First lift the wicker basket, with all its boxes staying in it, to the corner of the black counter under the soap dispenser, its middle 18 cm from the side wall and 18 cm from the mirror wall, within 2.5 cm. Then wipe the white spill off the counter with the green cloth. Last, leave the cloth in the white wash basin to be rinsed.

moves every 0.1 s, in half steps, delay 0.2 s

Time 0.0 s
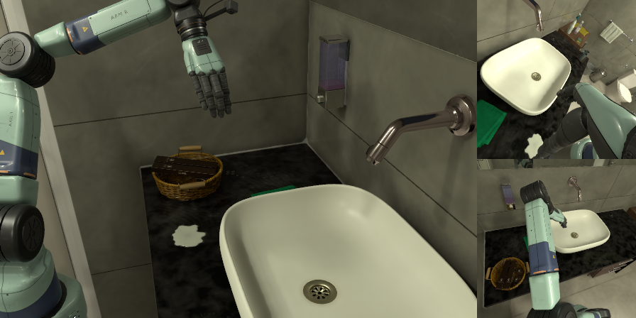C528 R483589493505599511536509407096t515488623i521606624m504606625r487607622l472604602e377565501

hold
Re504514517
Re510536541
Re518560563
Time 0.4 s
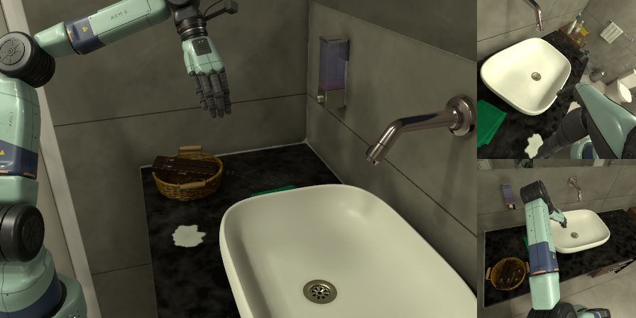C528 R483589493505599511536509407096t515488623i521606624m504606625r487607622l472604602e377565501

Re525572570
Re533578568
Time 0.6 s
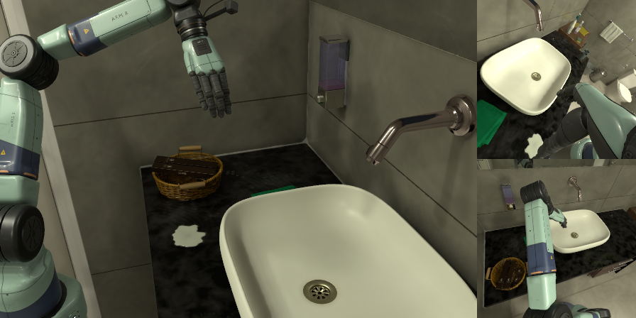C528 R483589493505599511536508407096t515488623i521606624m504606625r487607622l472604602e378569507

Re542580561
Re548582556
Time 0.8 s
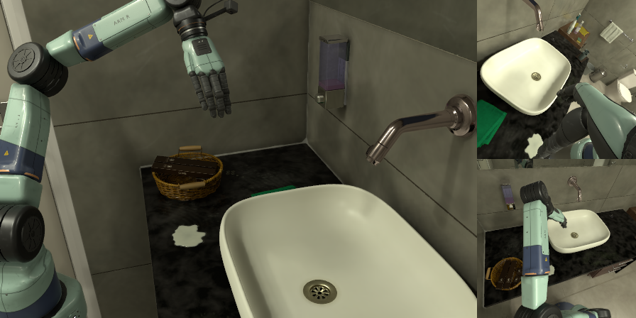C528 R483589493505599511536508407096t515488623i521606624m504606625r487607622l472604602e379573510

Re555582548
Re560582540
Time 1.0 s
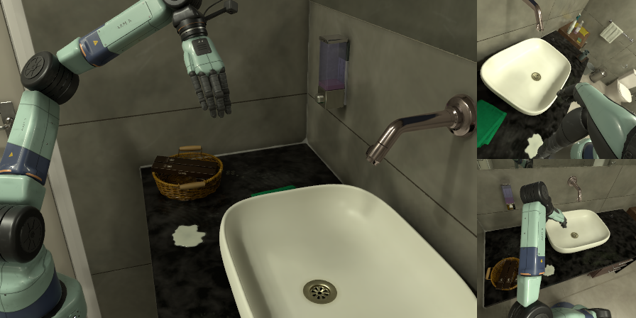C528 R483589493505599511536508407096t515488623i521606624m504606625r487607622l472604602e384583518

R499502502500498500500t500506501i500494501m500493500r500493500l500495503e557576530
R495508509498494499500t500512501i500488501m500488500r500488500l500491505e524552522
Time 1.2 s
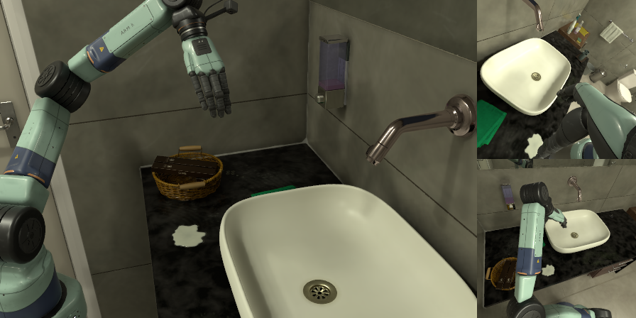C528 R483589493505599511536508407096t515488623i521606624m504606625r487607622l472604602e387587520

R489518517498488499500t500512501i500486501m500488500r500488500l500491504e485528517
R481530531495480497500t500513500i500488500m500488500r500488500l501490504
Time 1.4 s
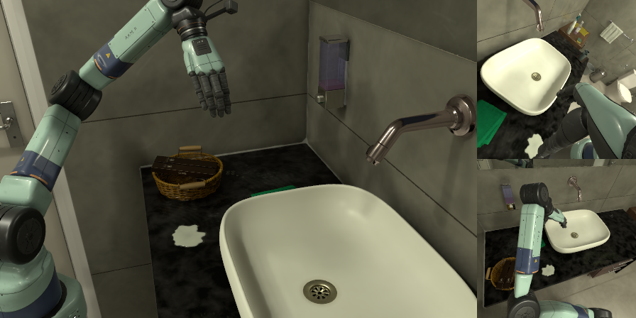C528 R483589493505599511536508407096t515491624i521602625m504603625r488603622l472602604e392594523

R475542541493472496500t500512500i500489500m500488500r500488500l501492503
R467554553493464493500t500512500i500489500m500488500r500488500l500489502
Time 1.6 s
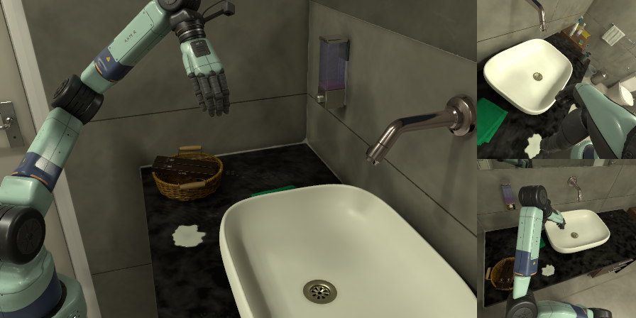C528 R481591494505599510540507409078t515500624i521592626m504594625r488594622l472595607e392597525

R462560557493460493500t500512500i500489500m500488500r500488500l500493501
R460562560491458492500t500505500i500498500m500499500r500495500l500494500
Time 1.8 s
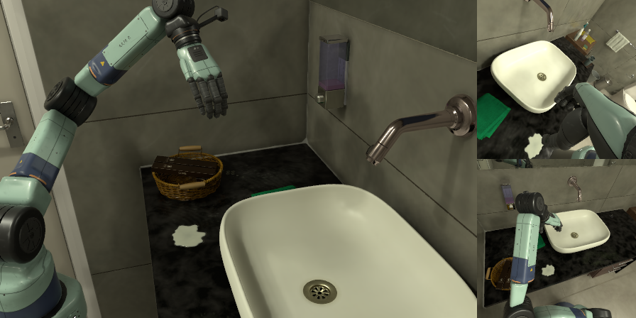C528 R479596499506599508550504414060t515509624i521584626m504585625r488585622l473588609e383601528

R460562560490458494500t501516498i500493499m500497499r500496500l500495500
R460562560491458492500t500499500i500499500m500499500r500498500e407552513
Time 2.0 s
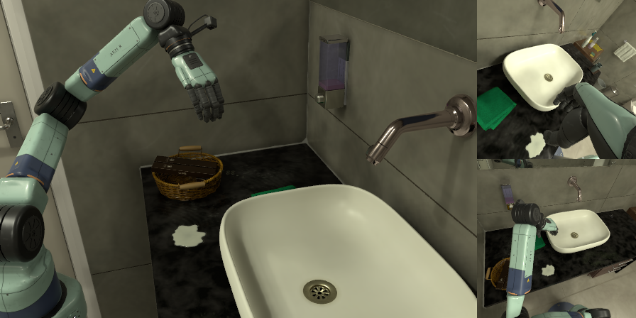C528 R476600503507599508559502419050t515514624i521579626m504580625r488579622l472584609e378603529

R460564560491458492500t501510498i500492499m500494499
R460564560491458492500t499496500i500500501m500497500
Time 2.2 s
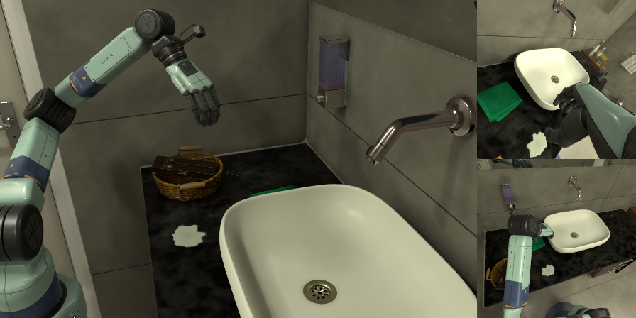C528 R473605508508599505569498427042t515521624i521577625m504580625r488578622l472580610e370607531

R460562560490458494500t500497500i500501500
R460562560491458492500
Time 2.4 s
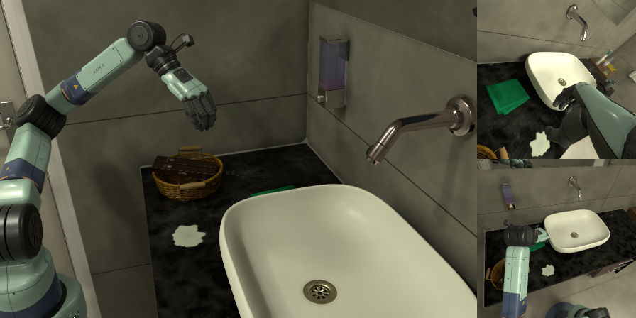C528 R469611513511599504577494437038t516522623i521574625m504577625r488577622l472579610e362611532

R460562557493458493500e419544490
R461558551494458491500
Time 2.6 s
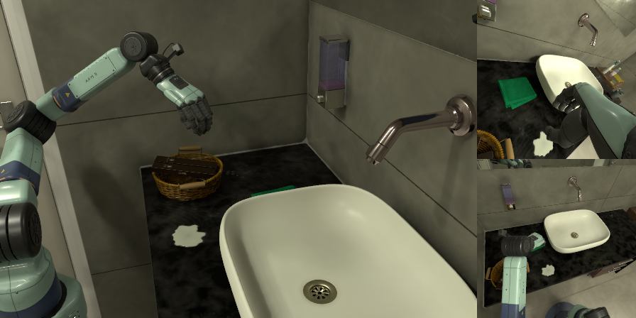C528 R466616519512599502584491447042t515519624i521576626m504576625r488577622l472579610e354615532

R463554545495458492500
R463550541496458491500
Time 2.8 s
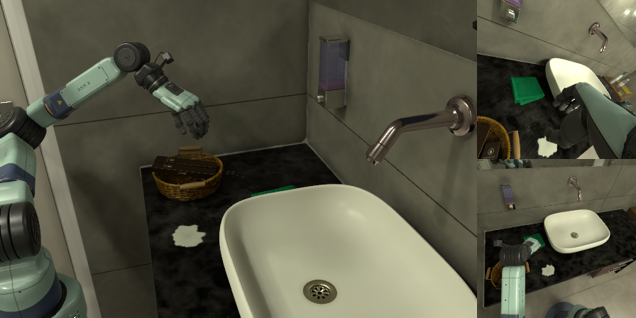C528 R463622524514599502590488459044t515517624i521576625m504576625r488577622l472579610e347619531

R463548536499458490500
R465546530499458490500
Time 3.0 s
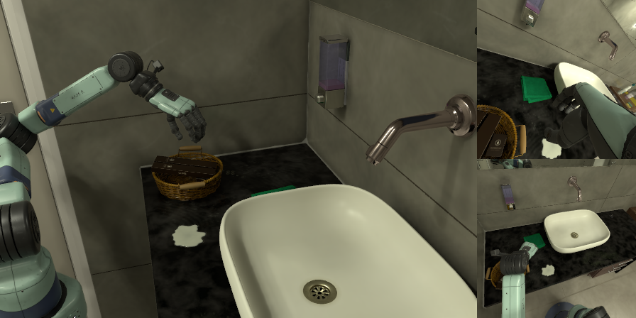C528 R460626528516599502594485471044t515517624i521576625m504576625r488577622l472579610e340622529

R467542527500458488500e435510469
R467540522500458488500e440506468
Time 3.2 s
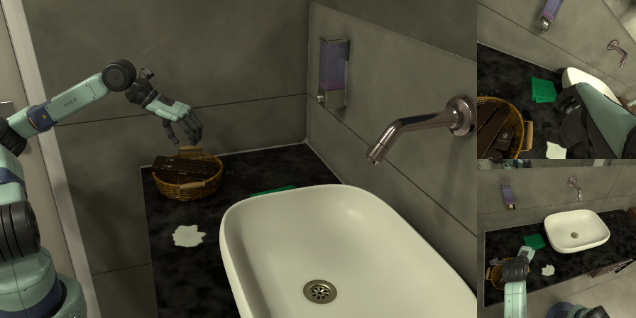C528 R456631531519598504597482483044t515517624i521576625m504576625r488577622l472579610e333624527

R468538520503458488500e444498465
R469536516503458488500e446482462
